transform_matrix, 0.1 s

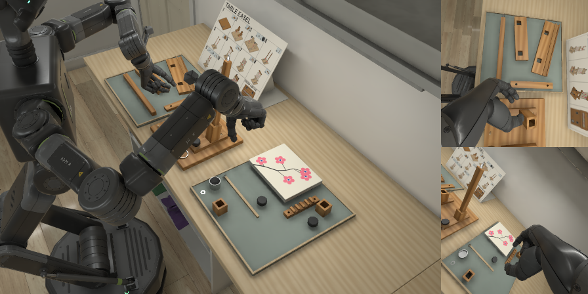R 505 -341 1191, 0 1 -100, 87 50 1, 26, tips 15 18 124, 15 75 126, 6 44 74, -10 40 66, -21 39 60. L 398 141 1021, 73 -23 -64, 42 -58 69, 32, tips 15 -23 124, 24 -70 125, 6 -71 126, -10 -40 66, -22 -40 59. Base. Camera 237 -1059 1887, 20 68 -70, 96 -28 0
right matrix: -0.497 0.868 0.002 0.505 0.868 0.497 0.008 -0.341 0.006 0.005 -1.000 1.191; gripper: 0.026; thumb: 0.015 0.018 0.124; index: 0.015 0.075 0.126; middle: 0.006 0.044 0.074; ring: -0.010 0.040 0.066; little: -0.021 0.039 0.060
left matrix: 0.535 0.424 0.731 0.398 0.779 -0.582 -0.232 0.141 0.327 0.694 -0.642 1.021; gripper: 0.032; thumb: 0.015 -0.023 0.124; index: 0.024 -0.070 0.125; middle: 0.006 -0.071 0.126; ring: -0.010 -0.040 0.066; little: -0.022 -0.040 0.059
base: 0.000 0.000 0.000

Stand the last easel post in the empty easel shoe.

right matrix: -0.497 0.868 0.002 0.505 0.868 0.497 0.007 -0.341 0.005 0.005 -1.000 1.192; middle: 0.007 0.044 0.074
left matrix: 0.436 0.626 0.647 0.384 0.873 -0.469 -0.134 0.159 0.220 0.623 -0.751 1.018; index: 0.024 -0.071 0.125; little: -0.021 -0.040 0.059
